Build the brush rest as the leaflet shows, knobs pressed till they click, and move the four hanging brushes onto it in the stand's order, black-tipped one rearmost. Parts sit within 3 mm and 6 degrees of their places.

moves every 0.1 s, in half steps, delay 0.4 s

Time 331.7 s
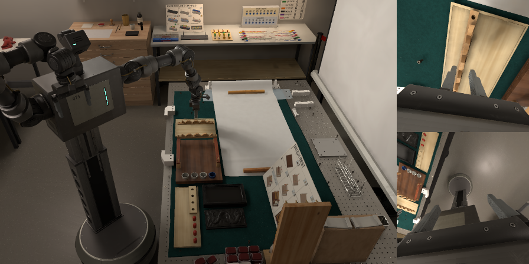C538 R375687518500600500428500430110e322624480 L492836716500600499504499400030e475708692

hold
hold
hold
hold
hold
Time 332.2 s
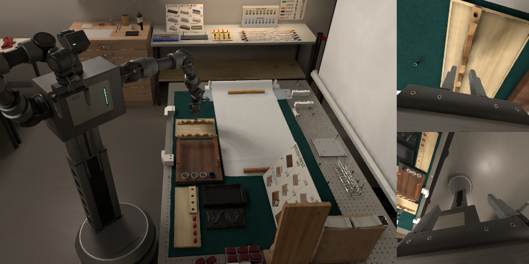C538 R375687517500600500428500430110e322623480 L492839717500600500504500400030e476713690

L498520500
L500542500e498548491
L498556500
L499550504
L500530500
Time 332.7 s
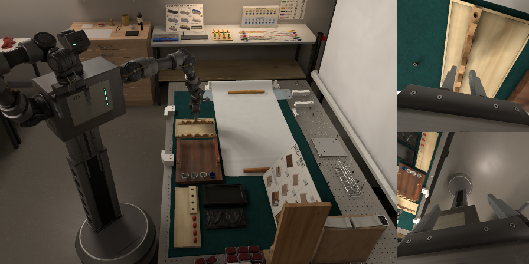C538 R375687517500600500428500430110e322623480 L492840717500600500504500400030e477713690

hold
hold
hold
hold
L500500500500500500470
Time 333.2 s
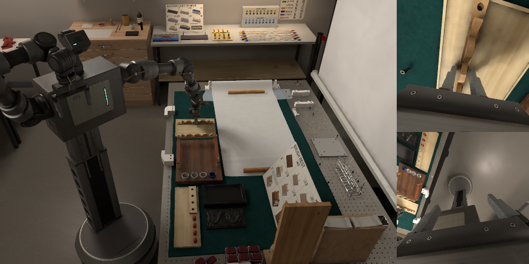C538 R375687518500600500428500430110e322623480 L492850717500600500504500400030e476725687

hold
L500500500
hold
hold
hold
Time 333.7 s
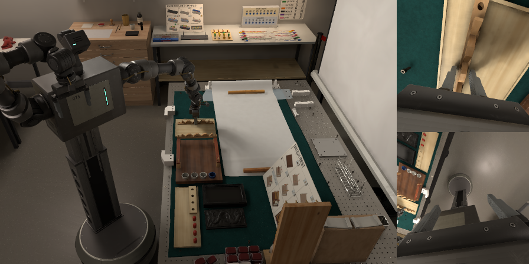C538 R375687517500600500428500430110e322623480 L492850717500600500504500400024e476725687

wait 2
L500470500
L500438500
L502404500
L499390494
L501396476
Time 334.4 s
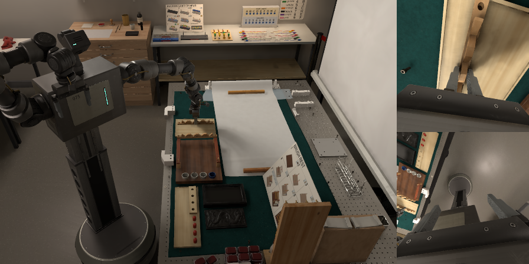C538 R375687518500600500428500430110e322623480 L492850716500600500504500400019e476725687

L502416451
L502448419
L505472395
L507492377
L508498373
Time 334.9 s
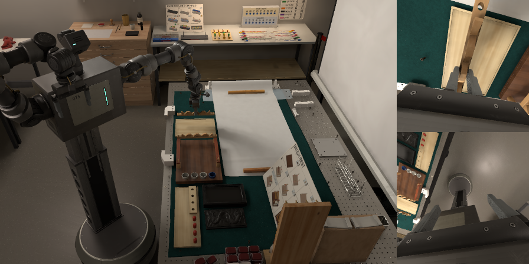C538 R375687518500600500428500430110e322623480 L492827714501600500504500400019e474702693

L506500373
L505500375
L505500375
L505500375
L506500373
